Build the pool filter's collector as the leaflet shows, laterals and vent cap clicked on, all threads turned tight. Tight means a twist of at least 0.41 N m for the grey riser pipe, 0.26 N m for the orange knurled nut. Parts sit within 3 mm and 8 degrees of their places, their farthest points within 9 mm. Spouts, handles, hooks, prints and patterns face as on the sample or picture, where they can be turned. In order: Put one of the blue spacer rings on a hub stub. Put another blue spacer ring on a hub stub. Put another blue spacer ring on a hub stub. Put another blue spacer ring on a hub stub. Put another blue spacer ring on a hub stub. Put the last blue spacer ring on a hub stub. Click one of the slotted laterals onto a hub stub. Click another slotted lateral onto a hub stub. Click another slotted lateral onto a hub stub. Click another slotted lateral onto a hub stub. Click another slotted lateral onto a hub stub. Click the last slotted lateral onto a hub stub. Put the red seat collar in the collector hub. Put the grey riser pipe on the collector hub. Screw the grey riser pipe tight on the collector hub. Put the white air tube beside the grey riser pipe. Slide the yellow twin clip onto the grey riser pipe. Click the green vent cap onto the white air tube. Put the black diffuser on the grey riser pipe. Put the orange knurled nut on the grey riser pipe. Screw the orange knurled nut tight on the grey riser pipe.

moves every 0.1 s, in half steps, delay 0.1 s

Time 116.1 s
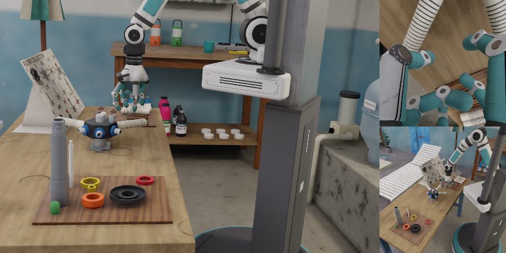C516 R457594641501600500469500595073t500469646i553483646m521528646r460555646l520507593e518449643

R496498589500428500500
R495500587500428500500
R493504588500428500500
R492508586501428502500
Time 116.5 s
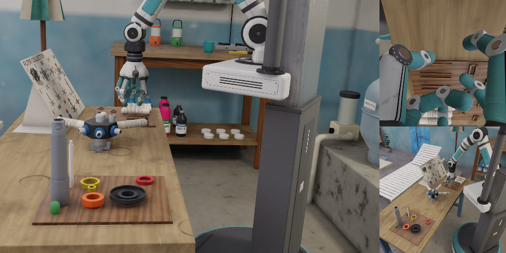C516 R456594660501600499425501566073t500469646i553483646m521528646r460555646l520507593e517450652

R494514585503428501500
R494518585503428501500
R494522585500428500500
R494524585500428500500
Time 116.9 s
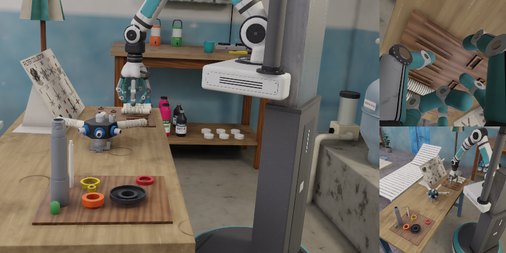C516 R454598679500600500402500518073t500469646i553483646m521528646r460555646l520507593e513453660

R496524584501428502500
R495524583501430502500
R495522580500432500500
R495520571502440499500
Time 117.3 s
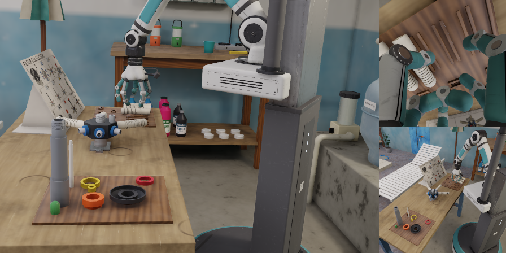C516 R452603697500600499406500466073t500469646i553483646m521528646r460555646l520507593e509459670

R497516558501450502500
R500510541501464502500
R501506527501478502500
R499502512501488502500
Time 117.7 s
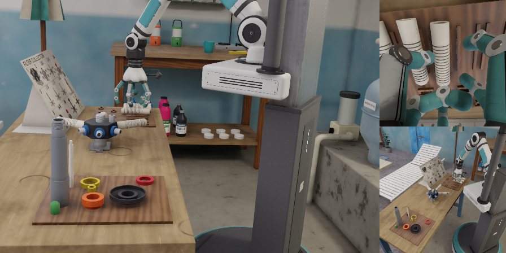C516 R451607708500600499423500437073t500469646i553483646m521528646r460555646l520507593e507464678

hold
R500498500
hold
R503500501
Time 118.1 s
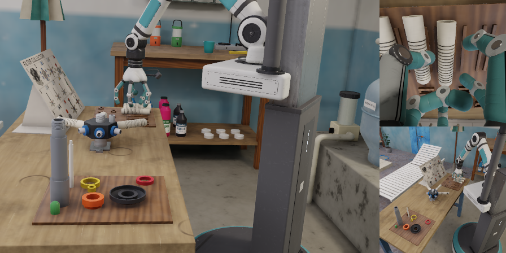C516 R451607709500600500425499434073t500469646i553483646m521528646r460555646l520507593e507465678

R503516501
R502532499
R502536499502502499500
R500530500
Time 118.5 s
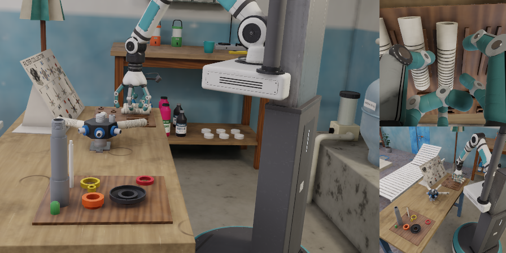C516 R451612709500600500425500434073t500469646i553483646m521528646r460555646l520507593e505467679

R500516500500500500500
R503504501
hold
hold
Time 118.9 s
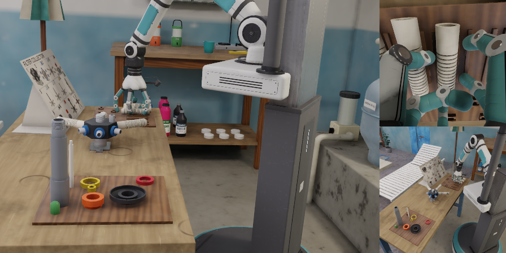C516 R451615709500600500424500435073t500469646i553483646m521528646r460555646l520507593e503470680

Rt500509500i490503500m494492500r506491500
Rt500513500i487504500
Ri487504500
Rt500507500i491503500m496495500
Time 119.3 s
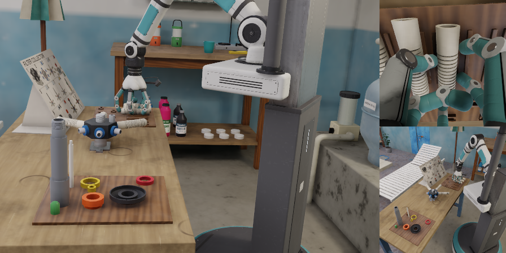C516 R451615709500600500424500435059t500477647i544485647m517523647r465549646l520507593e503470680

Rt500510498i489504499m495493498r503496500
Rt500513496i487504499m493490497r505493501
Rt500516494i485504498m491488495r507491501
Rt500518491i484504496m491486493r509489500
Rt500519489i481503495m490485492r510487499
Rt500519486r510486498
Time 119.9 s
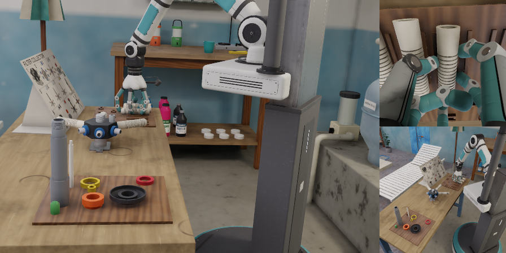C516 R451615709501600500425501434056t500480649i541488648m516523649r465549648l520507593e503470680

hold
hold
R502480499
R500458496
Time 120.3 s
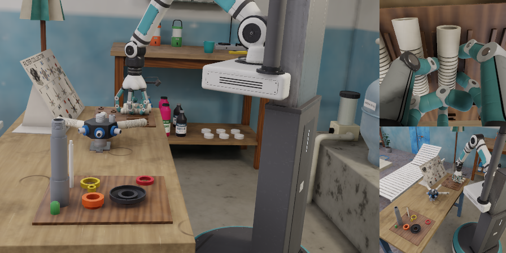C516 R451615709500600500425500434055t500481646i540489648m516523648r465549647l520507593e503470680

R490444469500496500500t500501502i494498497m498495497r504496499
R480444438500492500500i492496497m498493496r506494498
R470454411500490500500t500503502i491495496m498492495r507494498
R463464395500488500500t500508499i487497496m496491495r509493498
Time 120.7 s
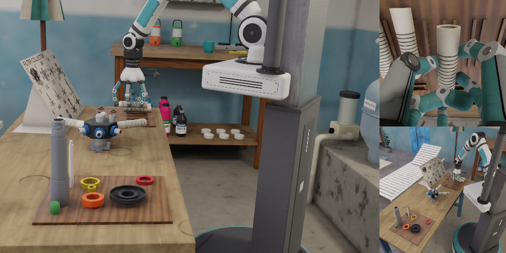C516 R448605702500600500426500432057t500478649i541487647m516522648r465548647l520507593e506463674

R461468389500486500500t500513495i484500495m494491495r509493499
R461470389500486500500t500518490i482504495m491492495r508492499
R462470388498486501500
R462470388498486501500t500505495i495504500m496500500r499498501
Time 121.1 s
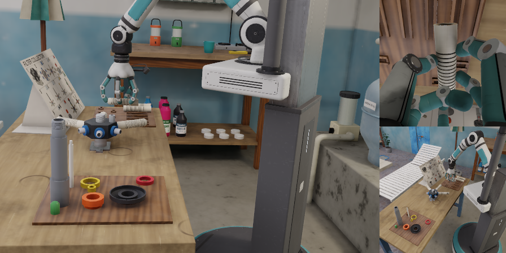C516 R439598679500600501433501425055t500478650i540485647m517520646r467548646l520507593e506459661

R461470389498486501500t500507494i492505500m494498501r499496502
R461472389498486501500t500508492i489505499m492496500r500494502
R462476388497486499500t500510493i485503498m491492498r504492502
R461480387499486498500t500511494i482500496m491488495r509490500
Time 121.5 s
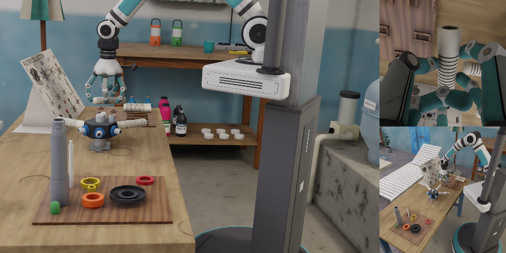C516 R431592654500600501442501419057t500480646i541491648m515524649r462548647l520507593e505459650

R460486385500488500500t500512497i481496495m493487494r513491499
R460490385498486501500
R461492387498486501500
R460494388498486501500t500503500i496497497m501499497r504498498
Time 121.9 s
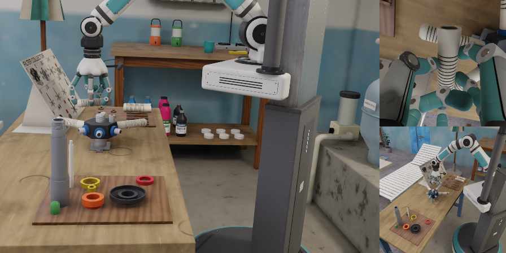C516 R422589629501600501450501413055t500480647i539489648m515522649r464548648l520507593e501463638

R461494387498486501500t500504499i497496497m502501498
R461496387498486501500t500507498i496495497m502501498r503499498
R460496385498488501500t500509496i492496496m498498497r503496498
R461500389498486501500t500511494i487497496m494495496r503493498
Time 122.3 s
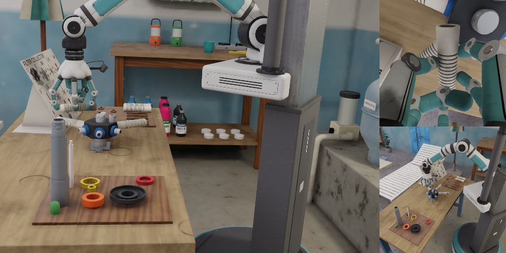C516 R413588604501600501460501408057t500479648i541487647m518523648r466549646l520507593e496472627

R466516403498486501500t500512492i484498496m490492495r503489498
R474536423498488501500
R489554458499492503500t500502499i495501501m496497501r501496502
R501562488499496503500t500504499i493501501m495495501r503496503
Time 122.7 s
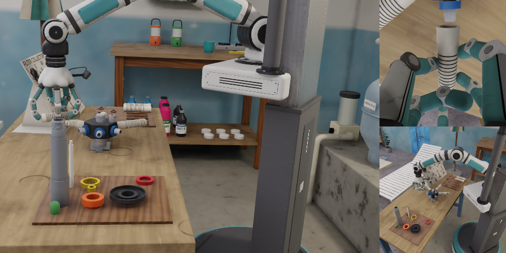C516 R405592582501600501469501405055t500480647i540488646m516522646r465548645l520507593e490486617

R504550503t500506499i490500501m494494500r505494503
R504534503t500508498i487499500m492492499r507494503
R504516503t500511496i484499497m490491496r509492501
Rt500513495i482498495m490490494r511492499
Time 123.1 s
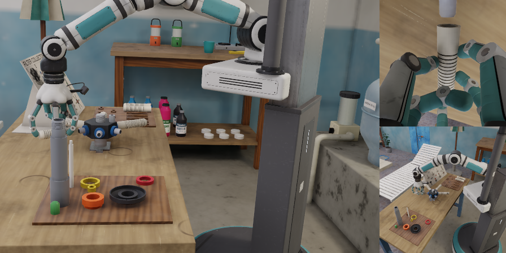C516 R404604581500600500471501404055t500479648i540488649m516521649r464547648l520507593e488493615

hold
hold
R507494505500498500500t500504496i499499497m500501498r499501497
R512490509t500505494i500498497m501504498r497502497
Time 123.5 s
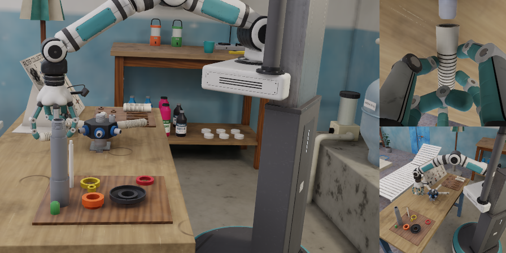C516 R405604581500600500470500404054t500480649i539488649m516521649r466548649l520507593e488493615

R518490513t500507492i501497497m501505498r496503496
R522494515t500508493i496496497m498502497r498499497
R522498515t500507496i491495497m494496496r501494498
R526500518t500505500i487492497m491490495r505488500
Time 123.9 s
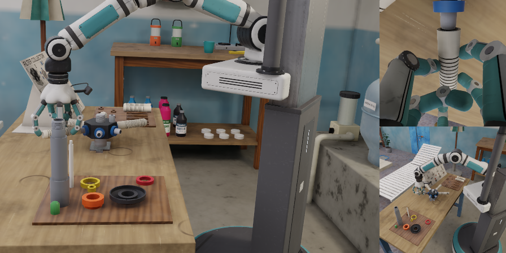C516 R407603583500600500471500404059t500484643i541490646m518526647r462552645l520507593e489489616

R528500519
R534502520t500494507i495493503
R537506523t500491507i493489502
R542508527t500487508i493488502
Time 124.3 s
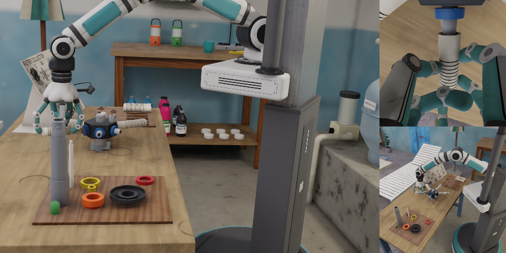C516 R408602584497600499471498404060t500486644i539493646m515528647r460555644l520507593e491484617

R542512527t500482507
R544516526504500491500t500479506i495487499
R536520521t500479503i499486497
R508508507t500511494i505494499
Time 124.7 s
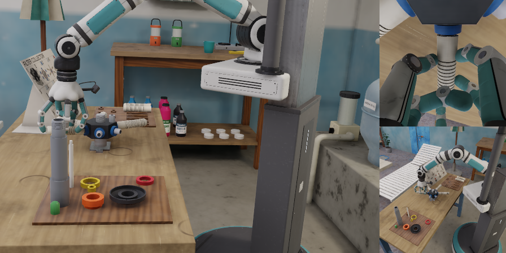C516 R412602586497600498471498404069t500472652i533493647m511525646r454556644l520507593e493481618

R498508501t500516494i508491499
R488502495t500514496i508492500m496494497
Rt500513495i506492500m493496497r512489500
R499500498t500517493i502494501m490498497r510492500
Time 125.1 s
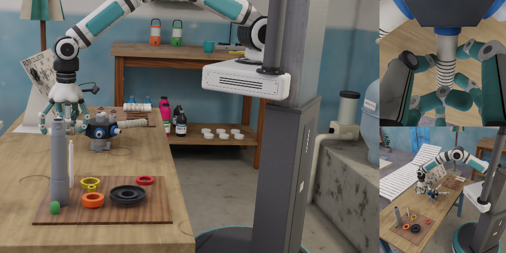C516 R411603586500600500471500404061t500476649i540487646m515520645r457551645l520507593e491484618

Rt500521490i497497502r509494500
hold
R502500499500498500500t500503498i494503500
R502502499504498495500t500504497i490504499m489496496
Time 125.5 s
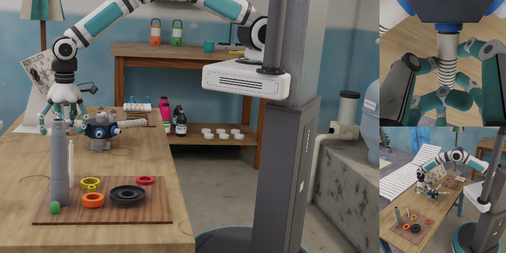C516 R411603586500600500471500404060t500480648i541487647m516521646r458553645l520507593e491485617

R504504500508498489500t500505496i487504498
R509504504t500509495i485503497m490496496r509491500
R516500509t500511494i484502496
R520498512t500513494i483501495m491495496
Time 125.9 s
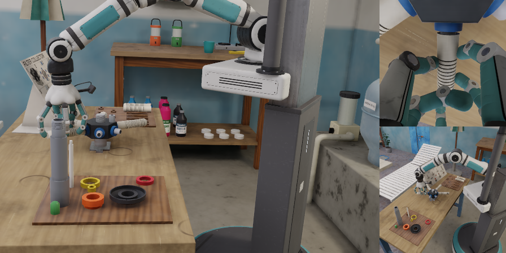C516 R411604586506600504473505404060t500479647i539489647m514522646r457552645l520507593e489488616

R521500514
R521500514502500499500
R520500512t500499502i500492500
R517500507t500497503i500486499
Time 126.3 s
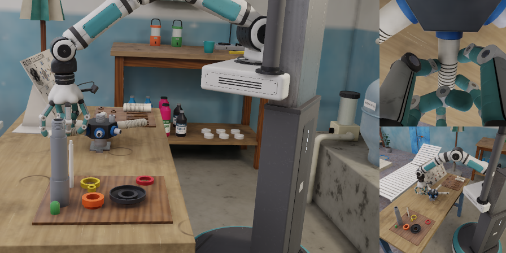C516 R412604587504600504473504404063t500484645i537494647m513526646r454556644l520507593e491485617

R511502503t500495504i501485499
R505502497t500495503i499486498
R500502496t500496501i497487498
R501502497t500499499i494488498
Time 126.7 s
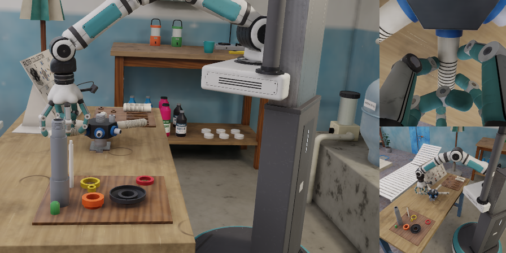C516 R412603587504600504473505404062t500480649i540488646m514523646r456554645l520507593e490486617

R503502501499500498500
hold
hold
Rt500493499i512497500m506508499r504505502
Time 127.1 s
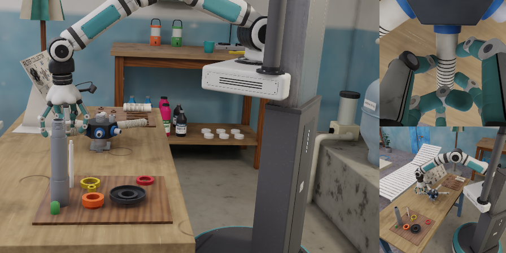C516 R412604586505600505473506404060t500477648i540485646m514520646r457551645l520507593e490488616

Rt500487497i515496500m505507498r508507502
Rt500489496i516496500m504507498r512507502
Rt500490499i513496499m505507500r512506502
Rt500498502i503499500m503504502r509501502
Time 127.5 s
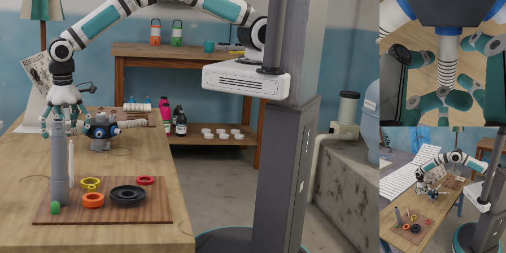C516 R412604586505600504473506404074t500467645i552481646m518526644r462558647l520507593e490488616

Rt500501503i497500500m501501502r504495501
Rt500503502r496488499
Ri496501500r490490498
Rr489492497
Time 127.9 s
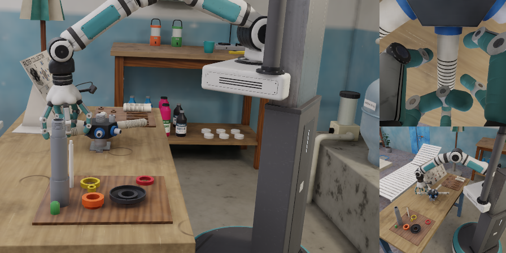C516 R412604586505600504473505404077t500465648i554480646m521529646r465559648l520507593e490488616

Rt500501500r489492497
Rr493492497
Rr500495499
R503494501r508500501
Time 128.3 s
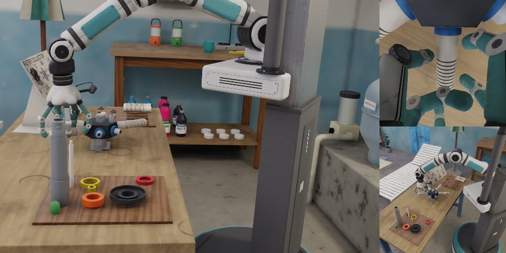C516 R412604586506600504473506404076t500467648i552481646m520529646r452551645l520507593e490488616

R500476500r514504504
R499454498r515502504
R503428505500502500500r516502504
R507418521500506500500r509502502
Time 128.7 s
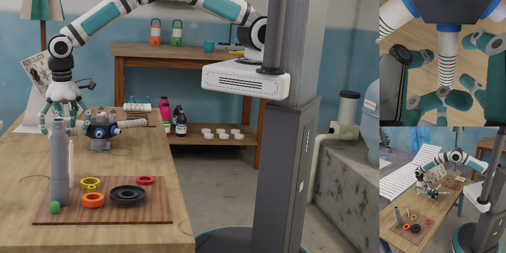C516 R411600586506600504473506404074t500467648i552481646m520529646r462554647l520507593e490486617

R517434561499510503500t500501499i500501500r497502499
R530462597499512503500t500502499i500502501m500500501r492500498
R536476617498512501500r491500498
R536482617500512500500r495500499
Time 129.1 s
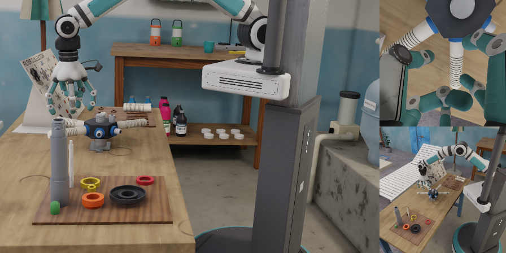C516 R415587598504600504467505406072t500468647i553482646m520529646r466555648l520507593e496473624

R535484615501514502500t500501500m500499500
R537486614501514502500
R538486616501512502500
R536486617501512502500
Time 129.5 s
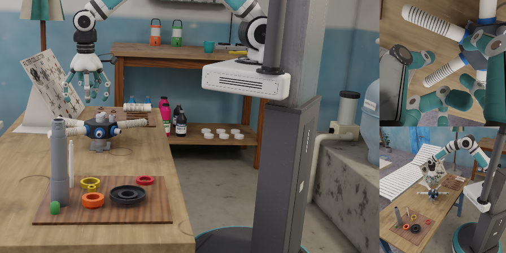C516 R422583623503600502458504410073t500469647i553483647m520528647r461555647l520507593e502462636

R536490617500512500500
R538498616500512500500
R537508614501512502500
R534518613501512502500
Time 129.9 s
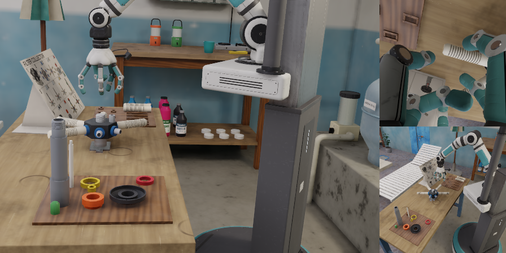C516 R430582649503600502449503414073t500469647i553483647m520528647r461555647l520507593e508456647

R536530612500514500500
R535538611500514500500
R534540609501512502500
R536540608501512502500
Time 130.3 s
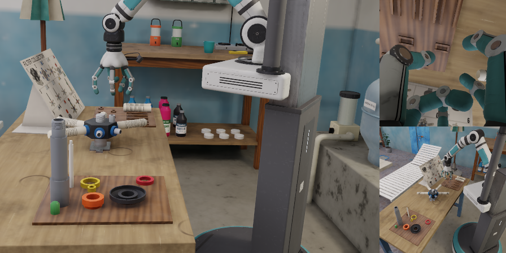C516 R437588673502600501441502419073t500469647i553483647m520528647r461555647l520507593e509456658

R536542608501512502500
R534542609501512502500
R533540607501512502500
R532538601501512502500
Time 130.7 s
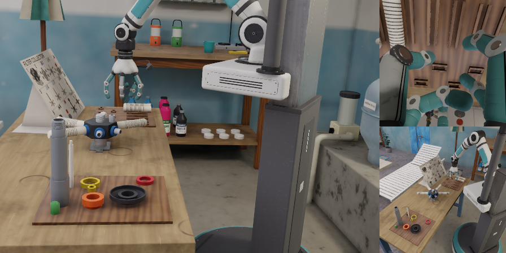C516 R444598697501600500434501425073t500469647i553483647m520528647r461555647l520507593e507461670

R529534587501510502500
R524526569501508502500
R516518550501506502500
R511512533500504500500
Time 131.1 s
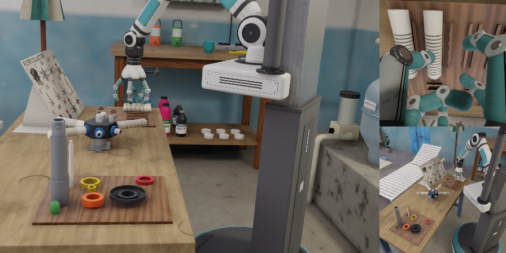C516 R449606716500600500429500430073t500469647i553483647m520528647r461555647l520507593e507466681

R506504515
hold
hold
hold
